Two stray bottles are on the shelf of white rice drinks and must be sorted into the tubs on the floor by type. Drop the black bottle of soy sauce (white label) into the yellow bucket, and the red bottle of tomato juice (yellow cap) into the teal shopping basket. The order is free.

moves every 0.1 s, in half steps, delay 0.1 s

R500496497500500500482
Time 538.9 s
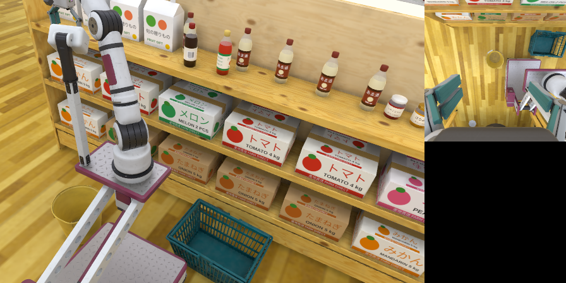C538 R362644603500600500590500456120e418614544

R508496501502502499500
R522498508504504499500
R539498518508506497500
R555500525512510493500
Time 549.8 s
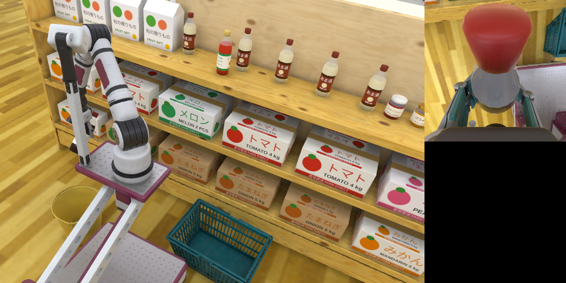C538 R367775590503600505585500447060e400637567

R444570447492494506500
R446566451492494506500
R454558454494494505500
R462550458494494505500
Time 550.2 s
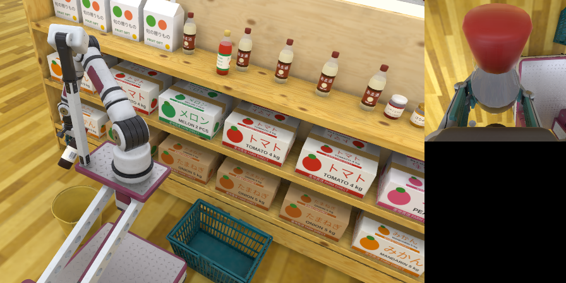C538 R353794579499600498587500451060e384654569

R470534468495496504500
R482520481497498502500
R491504489
R499496496
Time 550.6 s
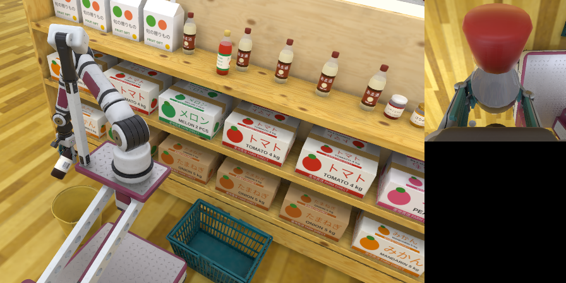C538 R347802573497600495588500453060e380660569

hold
hold
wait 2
R503494500
hold
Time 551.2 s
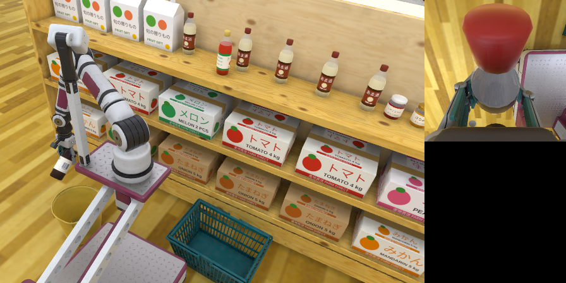C538 R347802573497600495588501453060e380660569

hold
hold
R502496499
R502502499e501508502
R502512499e499516498
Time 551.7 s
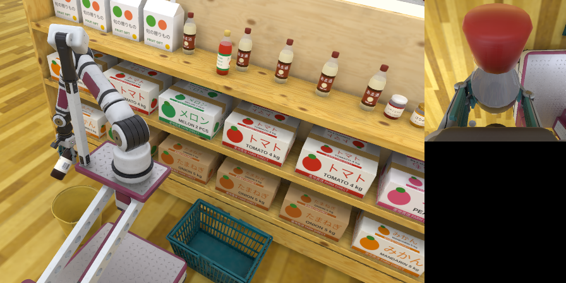C538 R347803573497600495588501453060e380660569

R503522500e495526496
R502532499e492534496
R502540499e490542497
R502544499e489546499
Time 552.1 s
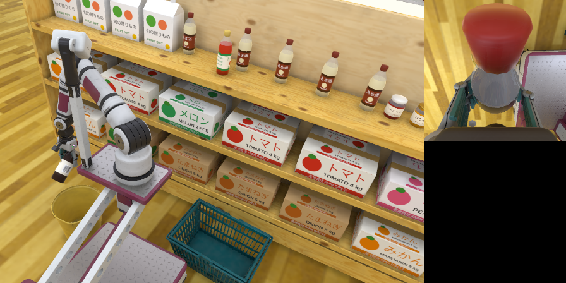C538 R347811573497600495588501453060e378669568

R500534500e494538499
R499530498e497534500
R502528499e500534500
R500530497e499536498
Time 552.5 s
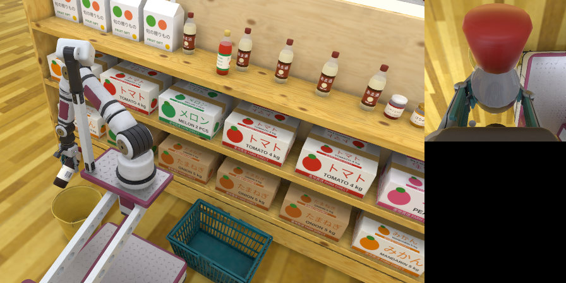C538 R347819574497600495588501453060e377675568

R500532497e499538498
R500536497e498540501
R500532497e498538501
R499530498e499536498
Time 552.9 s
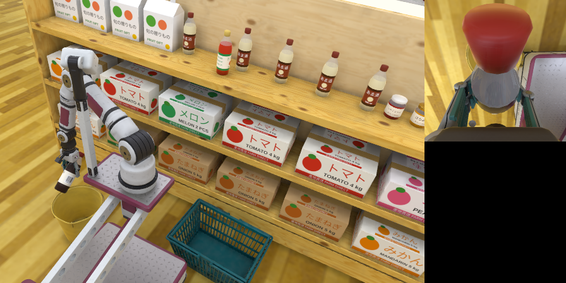C538 R348828573497600495588501453060e376684568

R500534500e499540498
R502538499e497544500
R500532497e500538500
R499530496e500536500
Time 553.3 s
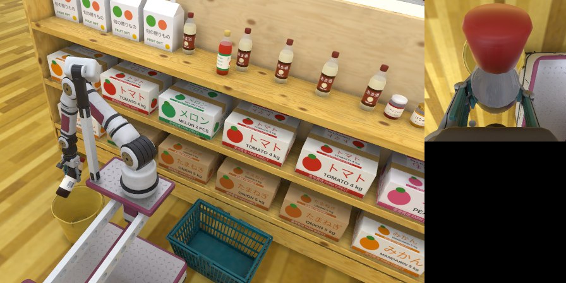C538 R347837573497600495588501453060e375693567

R500532497e500538500
R499532498e499538498
R500532500e499538498
R500530497e500536497
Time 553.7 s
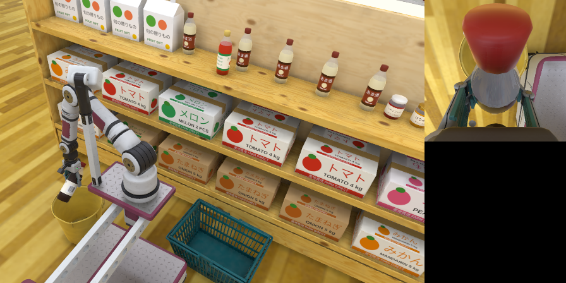C538 R347847573497600495588501453060e374704566

R500532497e500538497
R499528498e499536496
R500522500e501528494
R500512497e504518495
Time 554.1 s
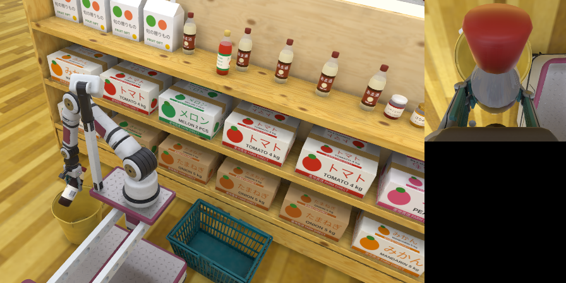C538 R347854573497600495588501453060e374710565

Re500510497
hold
R500494500
hold
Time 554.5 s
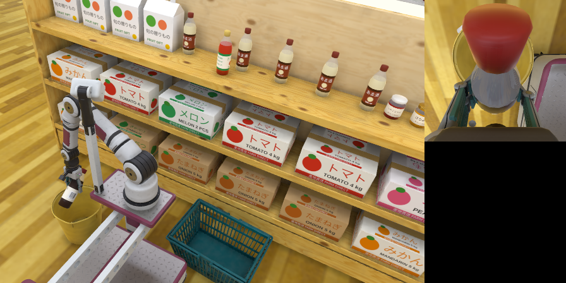C538 R347856573497600495588501453060e374712564

hold
R501508502499500498500
R500526503
R501548504
